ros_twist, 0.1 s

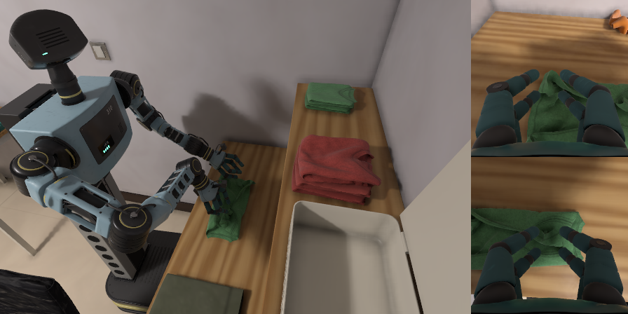R 473 -10 96, 47 -1 -89, -2 -100 0, 27, tips 19 -22 131, 19 22 131, -19 22 131, -19 -22 131. L 502 193 95, 86 -7 -51, -5 -100 4, 28, tips 19 22 131, 19 -22 131, -19 -22 131, -19 22 131. Base. Camera 661 -608 921, -15 72 -67, 99 16 -5

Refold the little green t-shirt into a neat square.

right_twist: {linear: {x: 0.002, y: -0.015, z: 0.057}, angular: {x: 0.00, y: 0.23, z: 0.16}}
right_gripper: {position: 0.028}
right_thumb: {thumb_x: 0.000, thumb_y: 0.000, thumb_z: 0.000}
right_index: {index_x: 0.000, index_y: 0.000, index_z: 0.000}
right_middle: {middle_x: 0.000, middle_y: 0.000, middle_z: 0.000}
right_ring: {ring_x: 0.000, ring_y: 0.000, ring_z: 0.000}
left_twist: {linear: {x: -0.026, y: 0.009, z: 0.066}, angular: {x: 0.04, y: 0.32, z: -0.01}}
left_gripper: {position: 0.028}
left_thumb: {thumb_x: 0.000, thumb_y: 0.000, thumb_z: 0.000}
left_index: {index_x: 0.000, index_y: 0.000, index_z: 0.000}
left_middle: {middle_x: 0.000, middle_y: 0.000, middle_z: 0.000}
left_ring: {ring_x: 0.000, ring_y: 0.000, ring_z: 0.000}
cmd_vel: {linear: {x: 0.000, y: 0.000}, angular: {z: 0.00}}
